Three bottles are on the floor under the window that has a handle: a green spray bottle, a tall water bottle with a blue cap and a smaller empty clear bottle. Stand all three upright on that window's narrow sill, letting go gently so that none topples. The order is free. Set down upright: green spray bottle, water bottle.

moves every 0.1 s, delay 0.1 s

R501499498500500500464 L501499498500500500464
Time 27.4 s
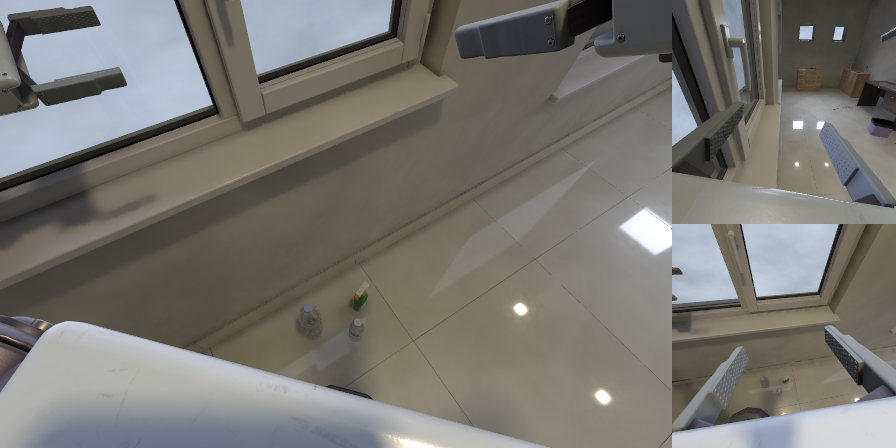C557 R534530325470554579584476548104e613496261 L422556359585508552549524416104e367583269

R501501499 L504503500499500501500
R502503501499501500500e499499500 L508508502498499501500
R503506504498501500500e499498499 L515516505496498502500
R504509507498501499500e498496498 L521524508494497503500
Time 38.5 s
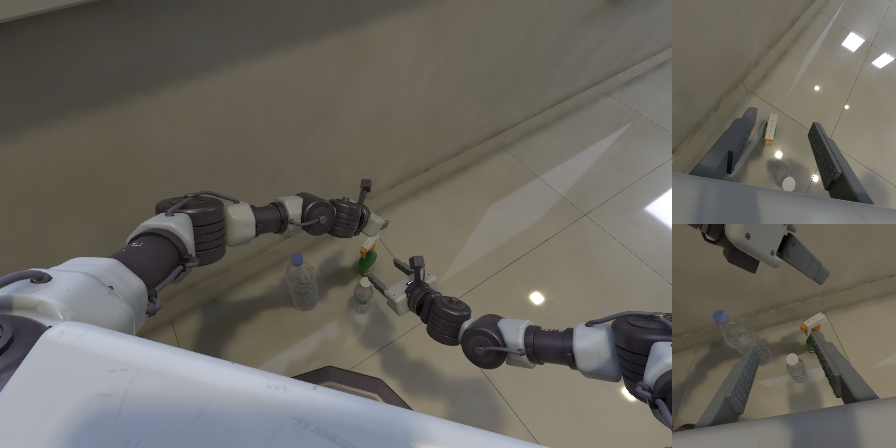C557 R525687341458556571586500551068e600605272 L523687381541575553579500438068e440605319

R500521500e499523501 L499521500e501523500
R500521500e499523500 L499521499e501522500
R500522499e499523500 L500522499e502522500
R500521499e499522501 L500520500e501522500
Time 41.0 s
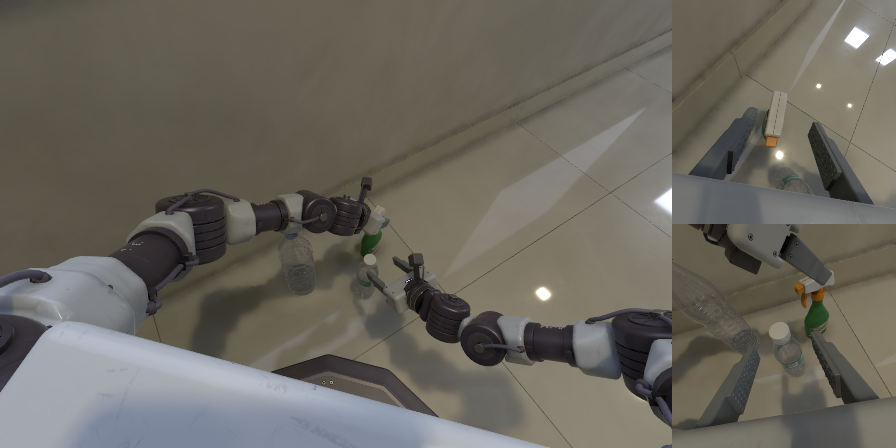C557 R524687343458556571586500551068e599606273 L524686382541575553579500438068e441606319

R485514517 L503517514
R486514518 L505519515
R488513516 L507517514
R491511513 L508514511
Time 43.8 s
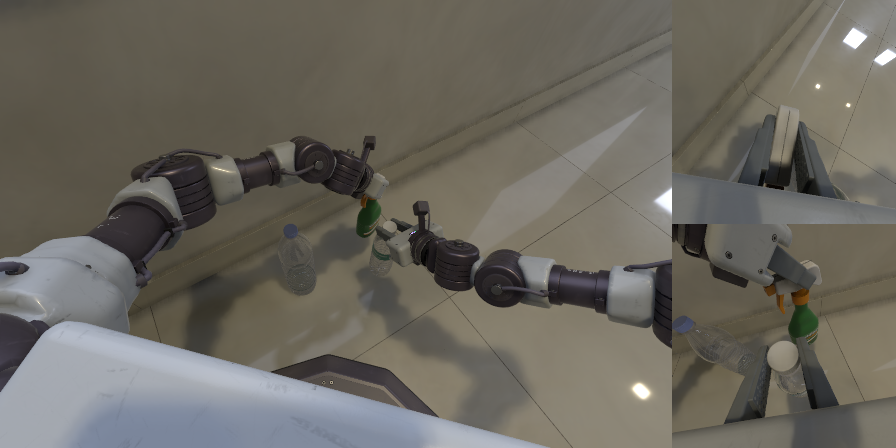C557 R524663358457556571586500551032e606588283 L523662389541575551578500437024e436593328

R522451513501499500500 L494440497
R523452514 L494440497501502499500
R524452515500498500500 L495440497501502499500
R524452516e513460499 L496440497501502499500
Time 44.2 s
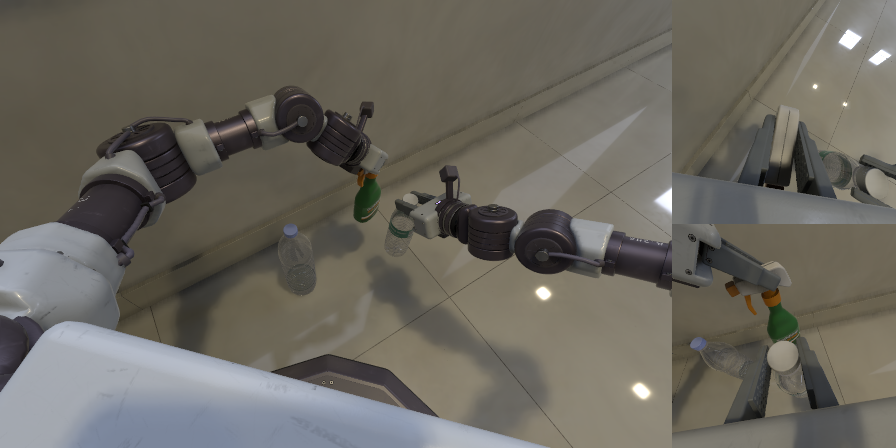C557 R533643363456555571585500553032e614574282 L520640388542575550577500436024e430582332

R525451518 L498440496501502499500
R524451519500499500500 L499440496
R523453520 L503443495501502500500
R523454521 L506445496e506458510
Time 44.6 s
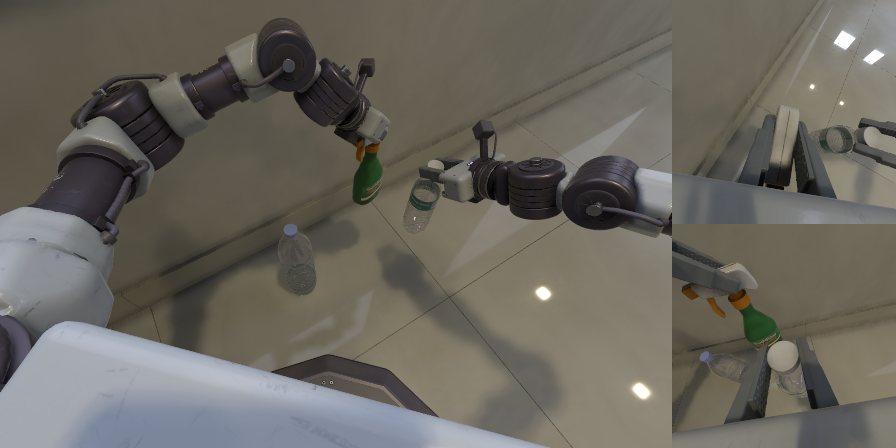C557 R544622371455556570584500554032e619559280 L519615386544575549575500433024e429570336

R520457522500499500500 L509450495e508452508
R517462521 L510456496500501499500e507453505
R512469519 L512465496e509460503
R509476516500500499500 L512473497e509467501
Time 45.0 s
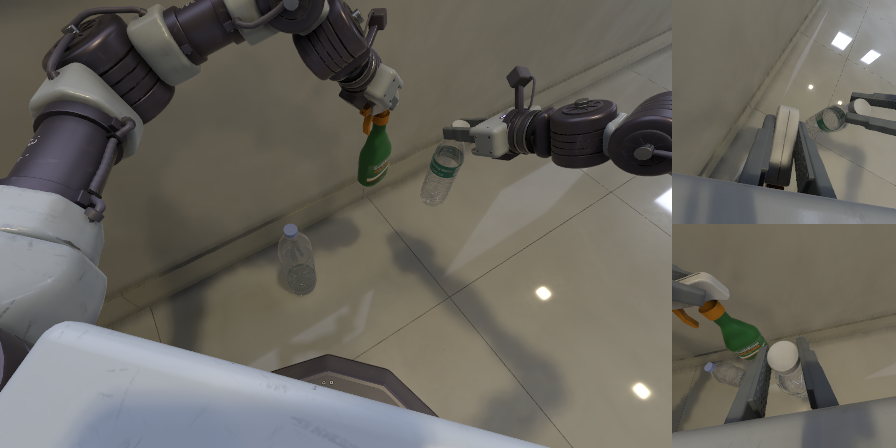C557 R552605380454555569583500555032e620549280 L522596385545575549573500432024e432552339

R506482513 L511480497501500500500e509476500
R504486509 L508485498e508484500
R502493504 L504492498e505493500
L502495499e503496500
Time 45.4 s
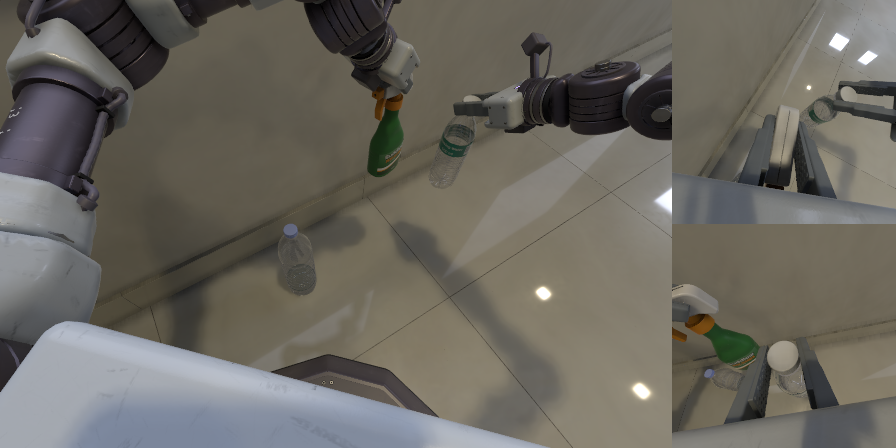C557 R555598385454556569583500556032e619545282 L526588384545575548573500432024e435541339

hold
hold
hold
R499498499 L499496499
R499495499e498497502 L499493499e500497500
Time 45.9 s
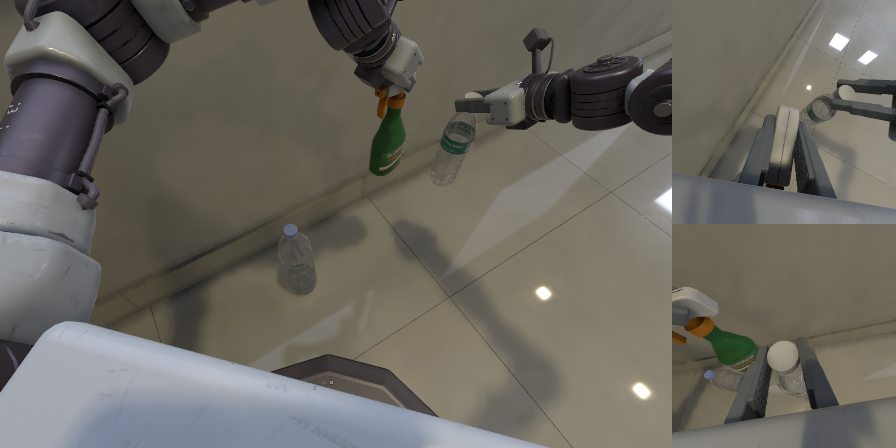C557 R555597386454556569583500555032e618544282 L527588384546575548573500432024e436540339

R499489499e498491502 L499488499e500491500
R499483499e499486502 L499482499e500486500
R499479499e499481502 L499477499e500481500
R500476499e499478502 L499474499e501478500
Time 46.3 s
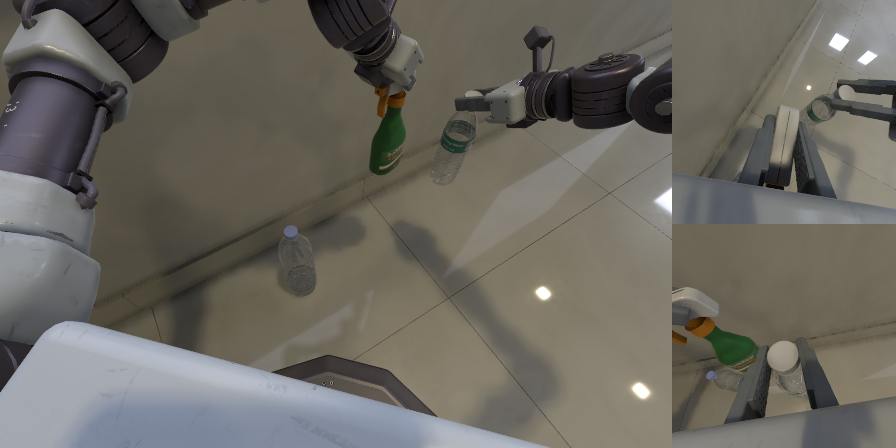C557 R555597385454556569583500556032e618544282 L527587384546575548573500432024e436540339

R500471500e499476502 L499471499e501475500
R500471499e499476502 L499470499e501475500
R499472499e499476502 L499471498e501475500
R499474499e498476502 L499473498e501476500
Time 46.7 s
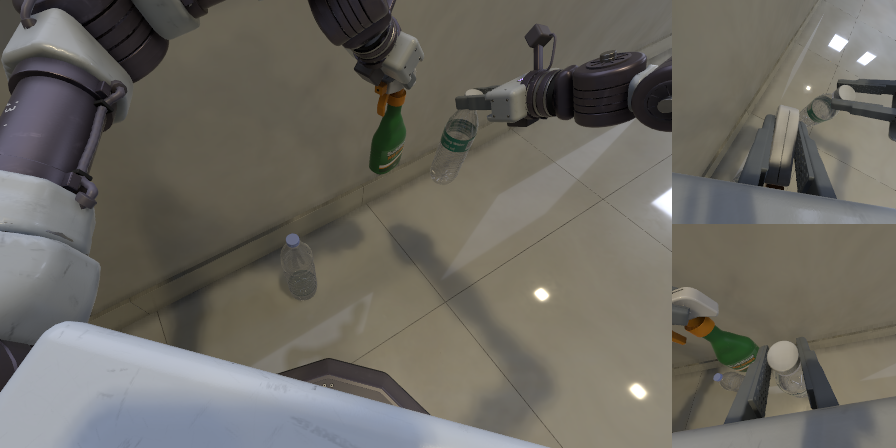C557 R555596386454556569583500555032e618544282 L527586384546575548573500432024e436539339

R499478500e498480502 L499476499e501479500
R499482499e499483502 L499479499e501483500
R500482499e499484502 L499481499e500483501
R500478499e499480502 L500477499e501480500
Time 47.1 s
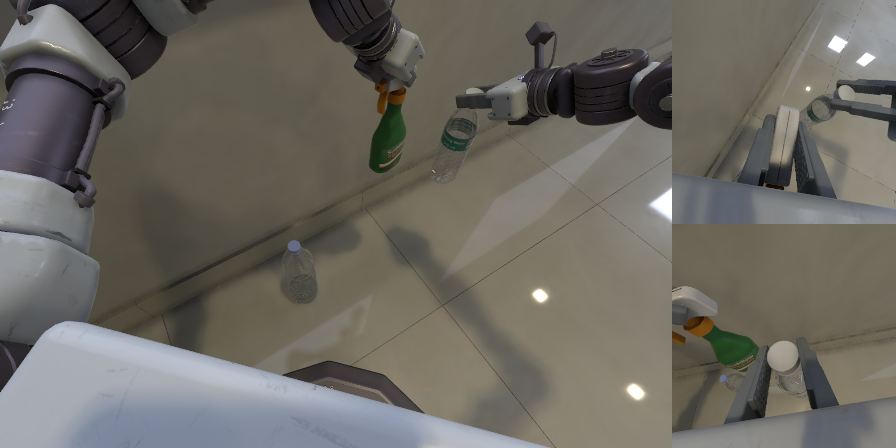C557 R555595386454556569583500555032e618543282 L527585384545575548573500432024e436539339

R500478499e499481502 L499477499e501480500
R499479499e498481502 L499478498e500481501
R499478499e498480502 L499477499e500480501
R499473499e498476502 L499473499e501476500
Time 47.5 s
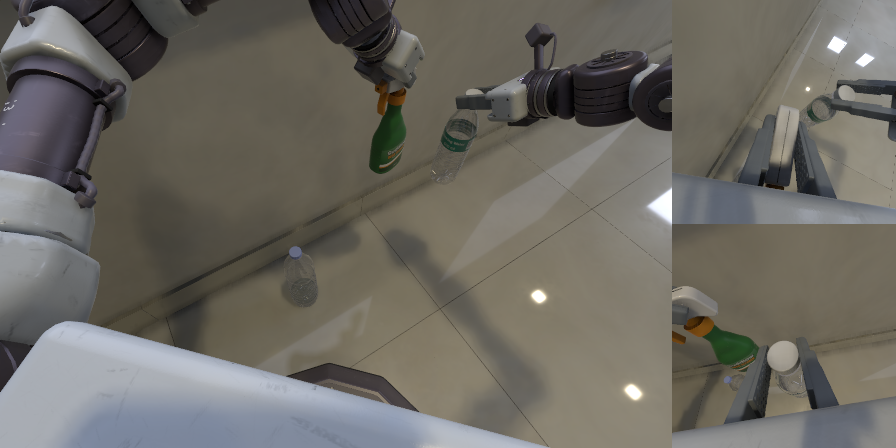C557 R555596385454556569583500555032e618543282 L527586384546575548573500432024e436539339

R499478499e499480502 L499476499e501480500
R499477499e499480502 L499476498e501480500
R499479499e498481502 L499478499e500480501
R499475499e499478502 L499474499e501477500
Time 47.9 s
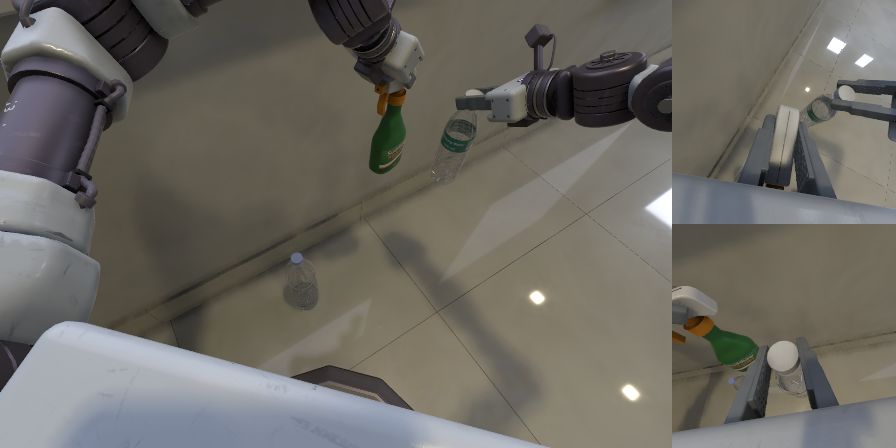C557 R555596385454556569583500555032e618543282 L527586384545575548573500432024e436539339

R499475499e499478502 L499474498e501477500
R500475499e498477502 L499474498e501477500
R500478499e498480502 L499477498e500480501
R499478499e499480502 L499477499e501480500
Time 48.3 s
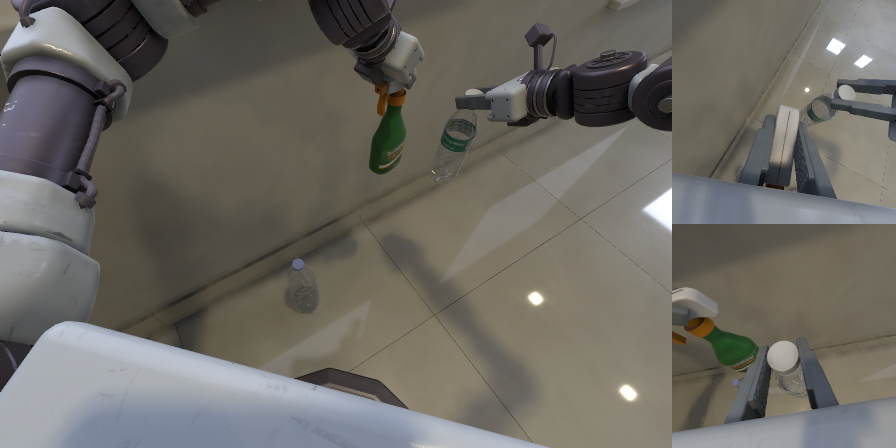C557 R555596386454556569583500555032e618543282 L527586384546575548573500432024e436539339

R499478499e498480502 L499477499e502481501
R499479499e498480502 L499477499e500480501
R499483498e498482503 L499481498e500482501
R499487499e498488502 L499486498e501488501
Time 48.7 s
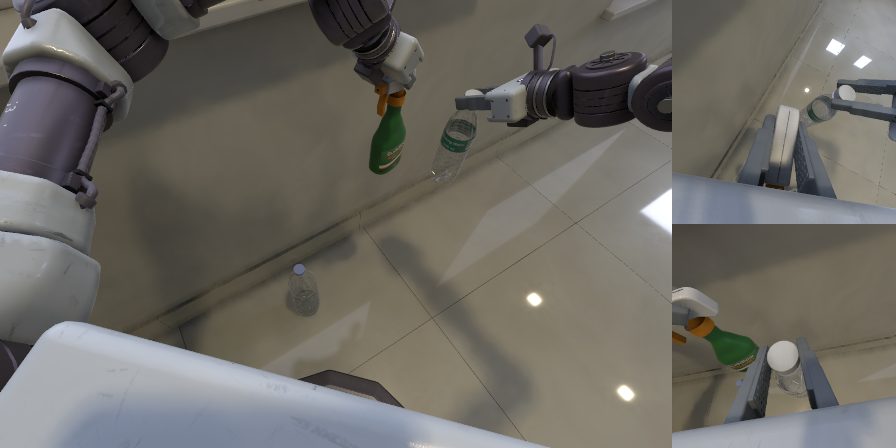C557 R555596385454556569583500555032e618542282 L527586384545575548573500432024e436538339

R499493499e499494501 L499493498e500494500
Le501500500
hold
hold
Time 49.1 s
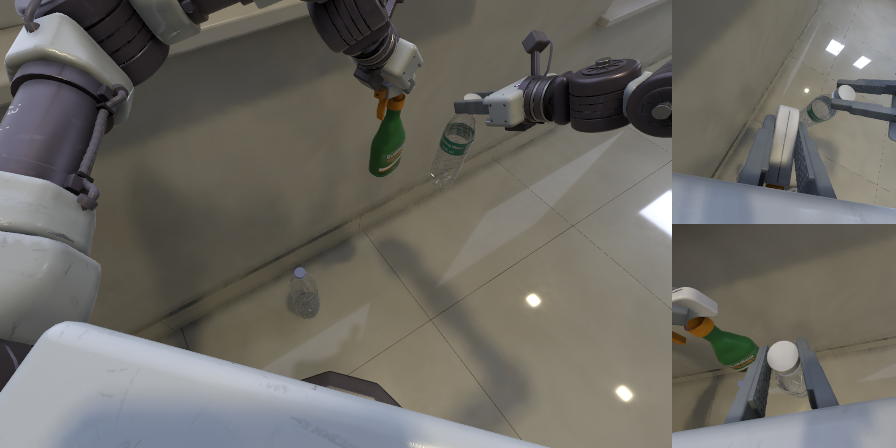C557 R555598385454556569583500555032e618544282 L527588384545575548573500432024e436541339

hold
hold
R500497499 L499495499
R500494499e499496502 L499492499e501495500
R499488499e498491502 L499487499e500489500
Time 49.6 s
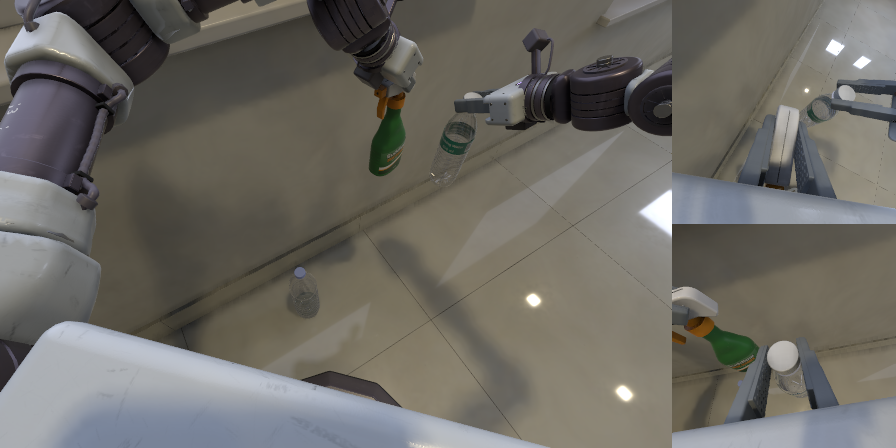C557 R555597385454556569583500555032e618544282 L527587384546575548573500432024e436540339

R499482499e498485502 L499482498e500484501
R499478498e498481502 L499477498e501481500
R499474499e498479502 L499472498e502478500
R499475498e498480502 L499473498e502479500
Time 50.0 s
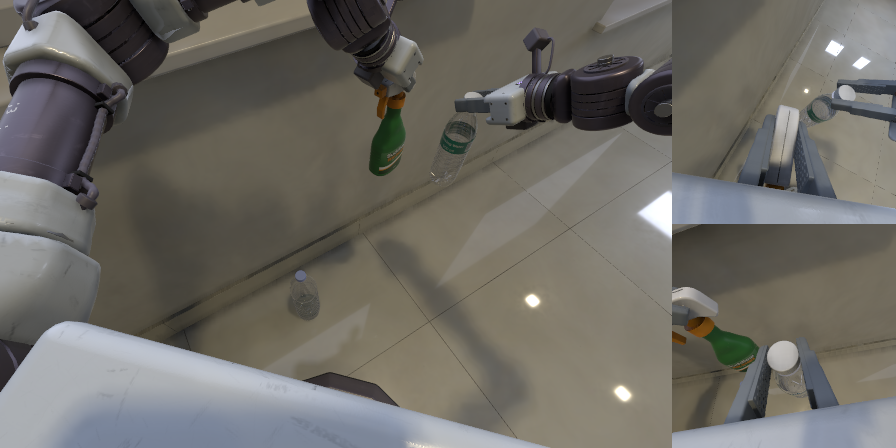C557 R555597385454556569583500555032e618545282 L527587384546575548573500432024e436541339

R499476499e498480502 L499474499e501479500
R499479499e498482502 L499478499e500481501
R499477499e498480503 L499476499e501480500
R499479499e498481502 L499478499e500481501
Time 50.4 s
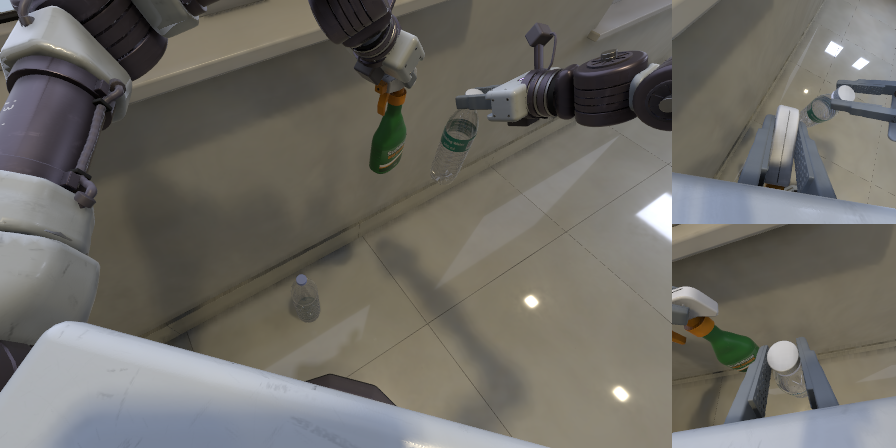C557 R555596385454556569583500555032e618543282 L527585384546575548573500432024e436539339

R499477499e498479502 L499475498e501479500
R500481499e498482502 L499480498e500482501
R499477499e498480502 L499476498e501479500
R499480498e498483502 L499480498e500482501
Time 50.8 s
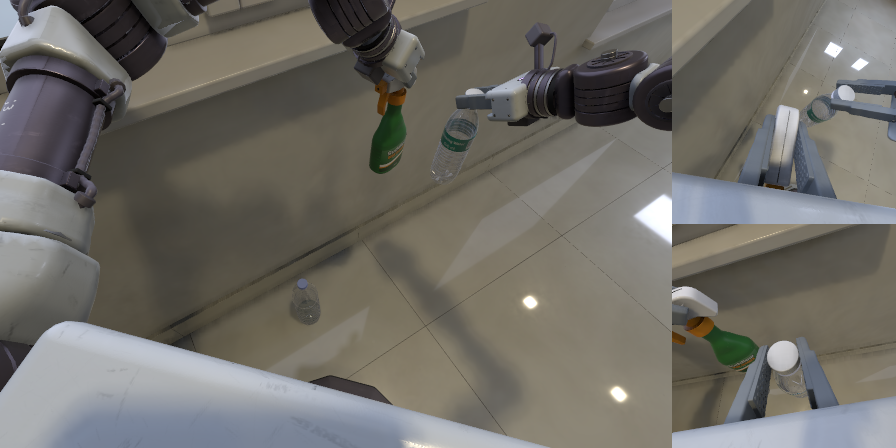C557 R555596385454556569583500555032e618543282 L527585384546575548573500432024e436539339

R499476498e498480502 L499475499e501479500
R499480498e498482502 L498479498e500482501
R499476499e498479503 L499474498e501479500
R499478499e498479503 L499476498e501479500
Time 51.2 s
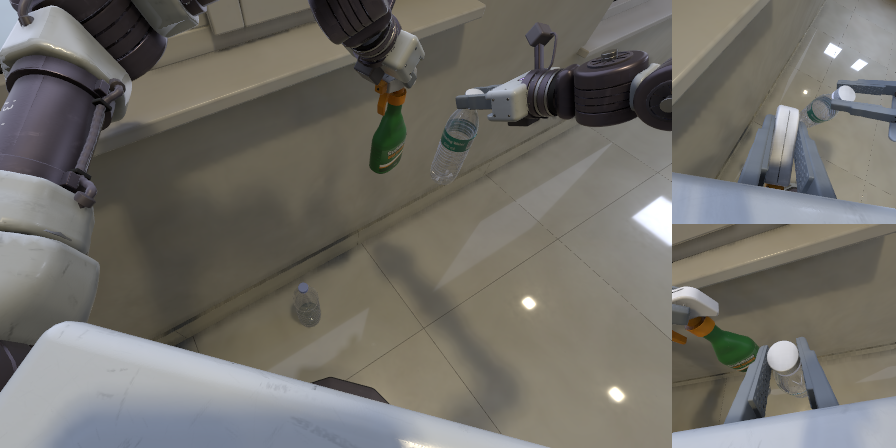C557 R555596385454556569583500555032e618544281 L527586384546575548573500432024e436540339

R499476499e498479503 L499475499e501479500
R499479498e498480503 L498477498e501480500
R499478499e498481502 L499477498e500480501
R499476499e498479503 L499475498e501478500
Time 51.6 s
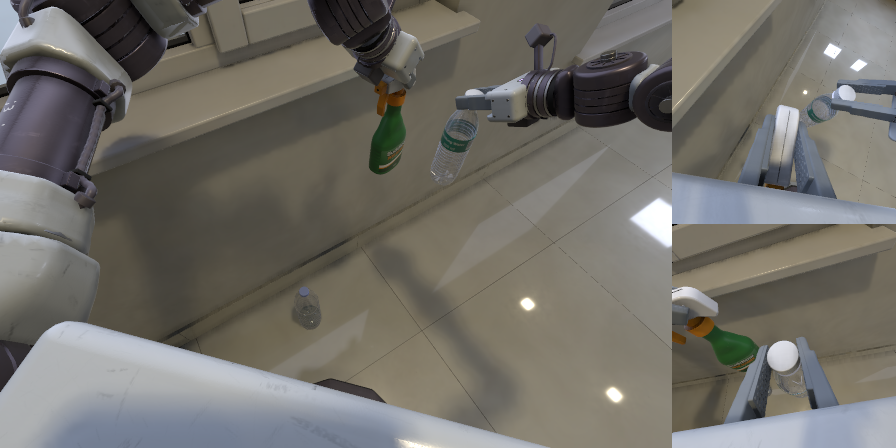C557 R555596385454556569583500555032e618544281 L526586384546575548573500432024e436540339

R499476499e498479503 L499476498e501479500
R499478498e498480502 L499477498e501480500
R499481498e498483503 L499480499e501483500
R499481499e498483503 L499479499e501483500
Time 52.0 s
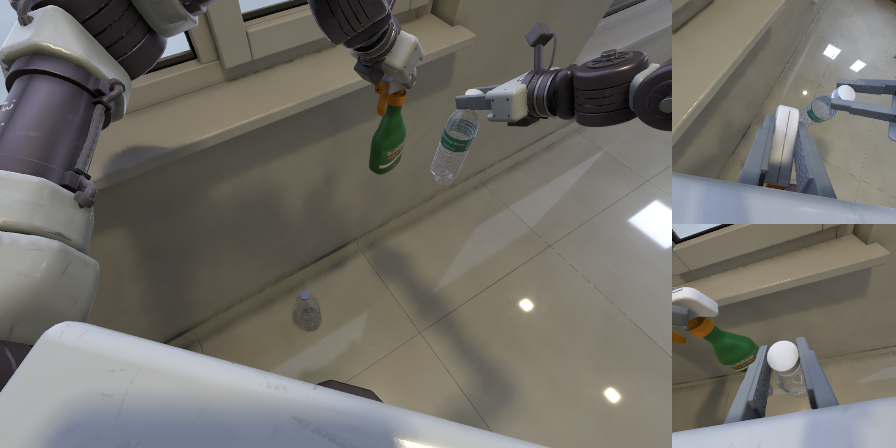C557 R555595385454556569583500555032e618544281 L527585384546575548573500432024e436540339

R500481499e498483503 L499480498e501483500
R499481499e498484503 L499480498e501484500
R499481498e498484503 L499480498e501484500
R499484498e498485503 L499482498e501485501
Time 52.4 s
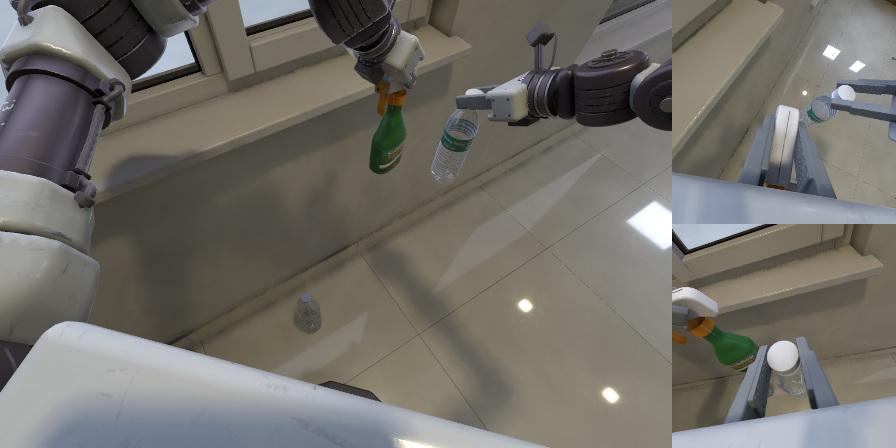C557 R555595385454556569583500555032e618544281 L527585384546575548573500432024e436540338

R499489498e498488503 L498487498e500488501
R499494499
hold
R499499499
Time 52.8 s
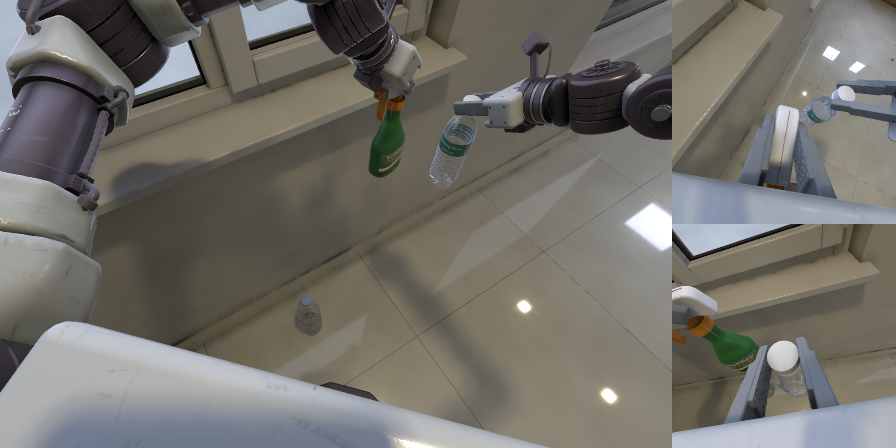C557 R555599385454556569583500555032e618545282 L527588384546574549573500432024e435541339

hold
hold
hold
R496493500 L494492495
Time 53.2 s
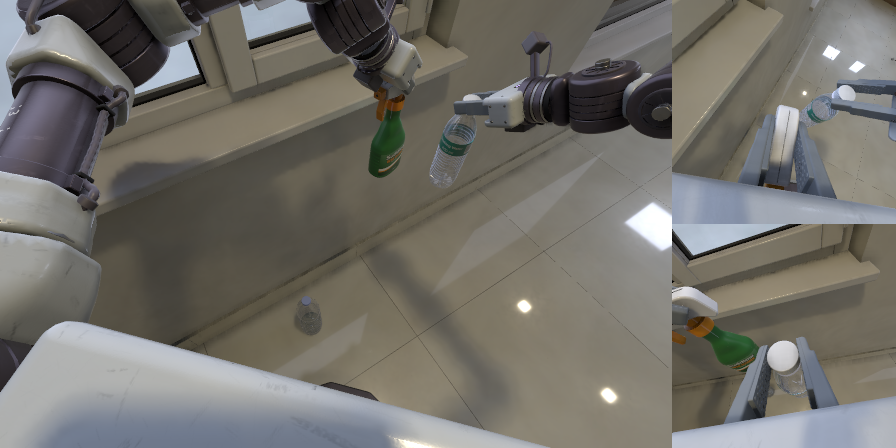C557 R555598385454556569583500555032e618545281 L526588384546575548573500432024e435541338

R492488503 L489486492
R485481507 L481478489e484481495
R479476509 L475473486e476469491
R472471512 L465468486e470468488
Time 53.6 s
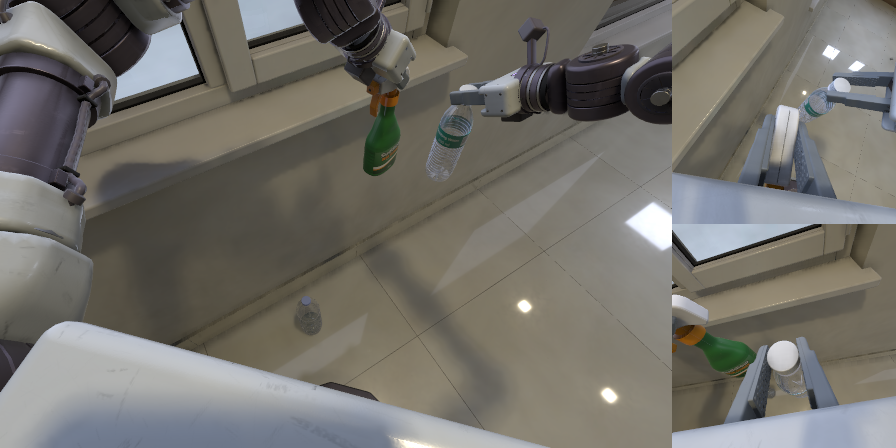C557 R551593387454556569583500555032e616543283 L522583381546575548573500432024e432537338

R466465514 L460465486501499500500e464468484
R461465516 L455467490e462472481
R457465516 L453469495501498500500e461479480
R455468516 L453473500
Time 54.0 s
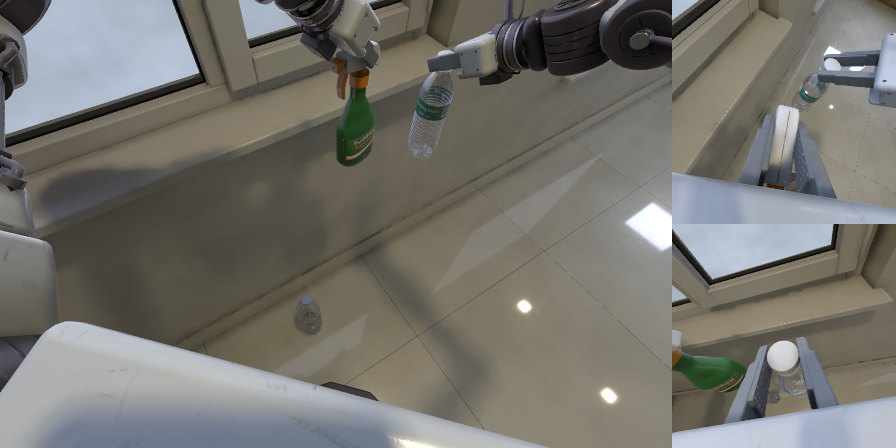C557 R538580394454556569583500556032e608535291 L507571377545575549574500432024e418524332

R453470516 L453476504500498500500e465492481
R452473516 L453481508500498500500e465493479
R451476515 L453485512501497499500e470497481
R450478514 L454488514501497500500e473504484
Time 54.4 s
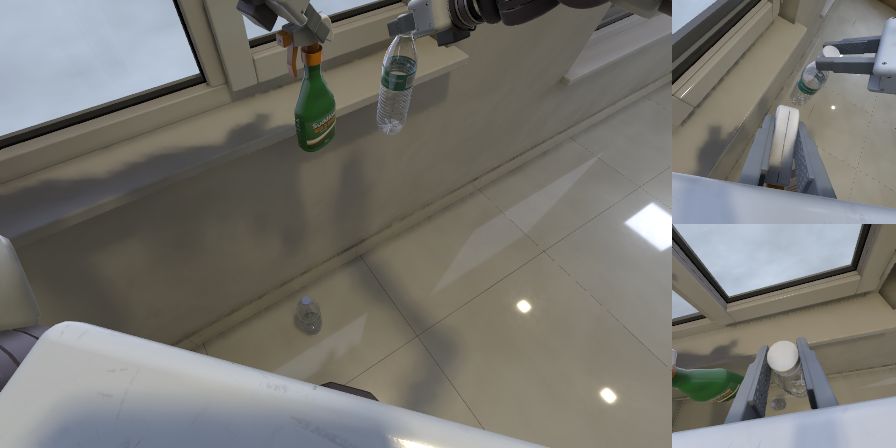C557 R519569401454556569583500556032e594528301 L488563379543575550576500435024e404520323

R449481513 L453491516500497500500e477508487
R449484514 L454494518500497500500e480508488
R449487514 L454497520501496500500e481508488
R449490513 L454500520501496500500
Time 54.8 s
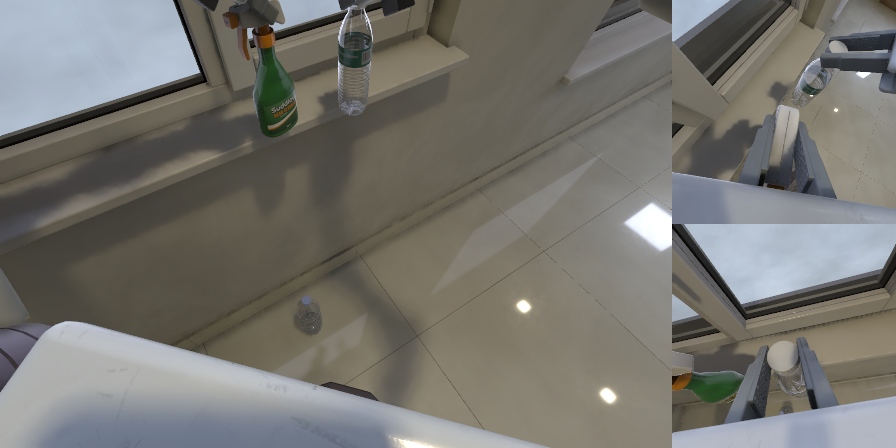C557 R499563407454556569583500556032e574523308 L469561386541575552578500438024e394522317

R450492512 L455502519501496500500
R453496511 L459503516500497500500
R459499511 L464504513500497500500
R468502509 L471505509
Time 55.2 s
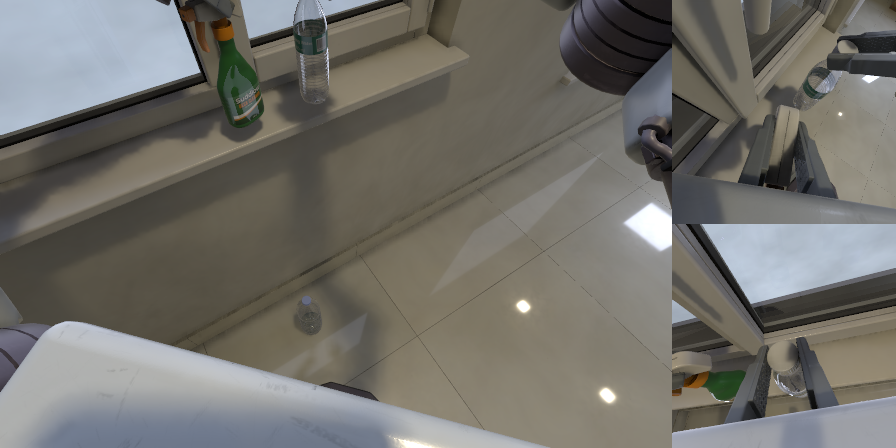C557 R481561412454556569583500556032e552523312 L454562394539575554581500441024e387525312

R476505506 L477507506
R486510502 L486510502
R493513499 L494512499
R499513498500500501500 L499512498
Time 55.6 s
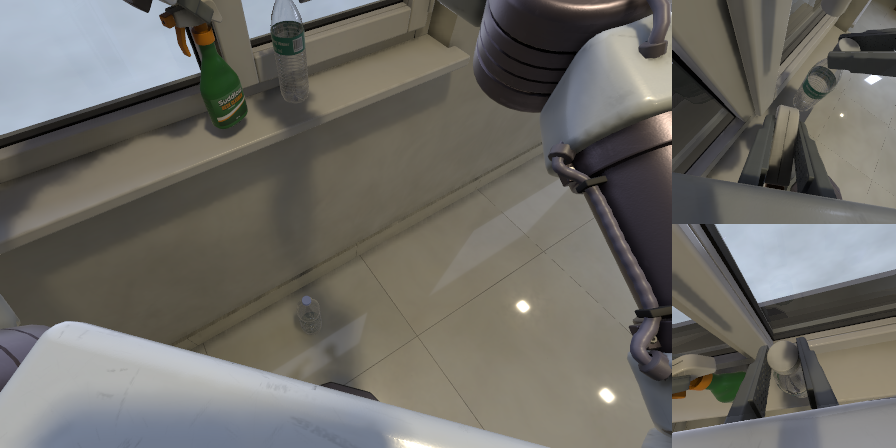C557 R470564416454556569583500556032e536526311 L443567397538575555582500443024e385529310

R501511497 L501509498
R502506496 L501504498
hold
hold
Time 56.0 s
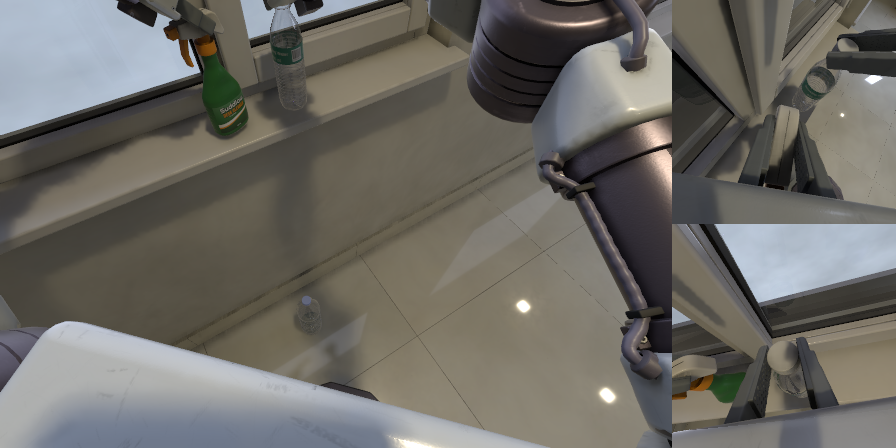C557 R469568416454556569583500556032e535529312 L443571397538575555582500442024e383531309

hold
hold
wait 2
L502497497
L503497497
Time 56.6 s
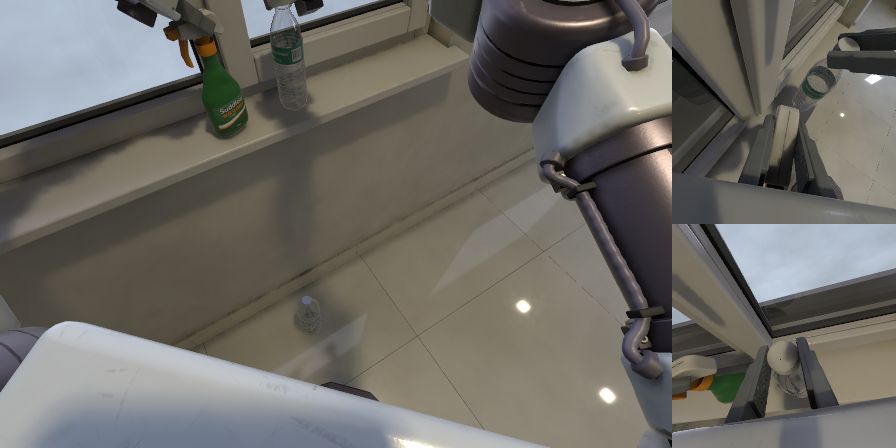C557 R469568416454556569583500556032e535529312 L443571397538575554582500443024e383531309

hold
L502497497
hold
hold
hold
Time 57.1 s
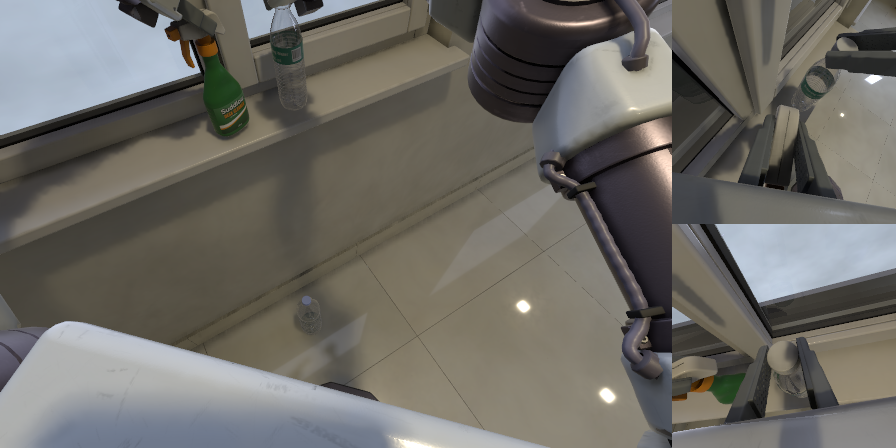C557 R469568416454556569583500556032e535529312 L443571397538575554582500443024e383531309

R502501496 L501499498
R502503496 L501501498
R502504497 L501502497
R501503497 L501501497
R501503496 L501501497
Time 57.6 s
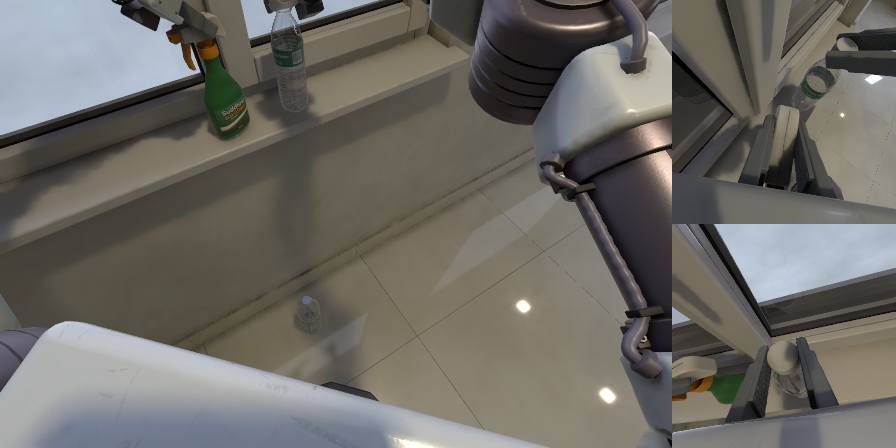C557 R469570416454556569583500556032e536530312 L443572397538575554582500443024e383532309

R501502496 L500501498
R502502496 L501501498
R502502496 L501500498
R502503496 L501501497
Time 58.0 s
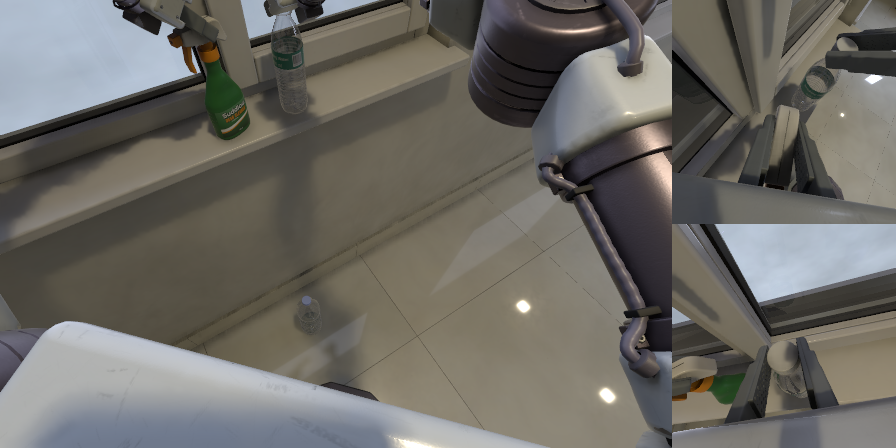C557 R469571416454556569583500556032e536531313 L443573397538575555582500443024e383532309

R502499497 L501497498
hold
hold
hold
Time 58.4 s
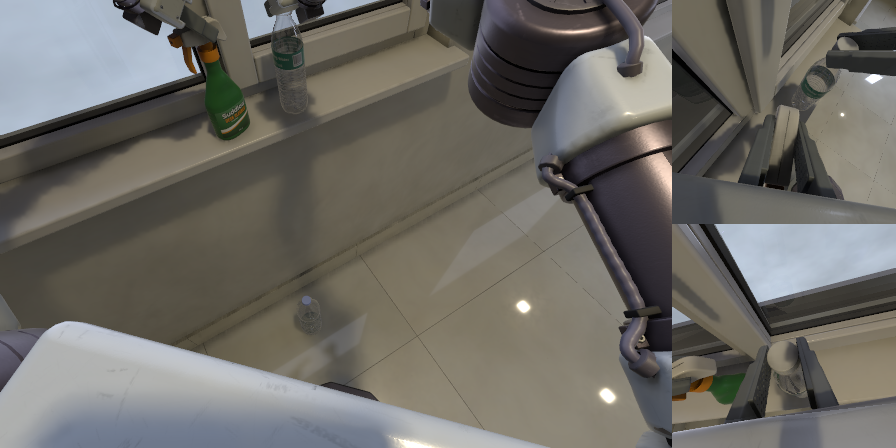C557 R469571416454556569583500556032e536531313 L443573397538575554582500443024e383532309

hold
hold
R501500497 L501498497
R501501497500500500519 L501500498500500500518
R501501496
